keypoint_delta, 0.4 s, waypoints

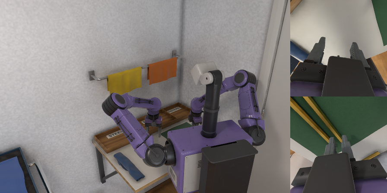R 300 944 1369, 1 99 14, -20 -13 97, 18. L 24 890 1243, -1 100 1, 98 1 -17, 65. Base. Camera 1001, -1 45 89, 100 3 0

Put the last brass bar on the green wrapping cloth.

R543494540504501506543497502 L500500500 B500500500
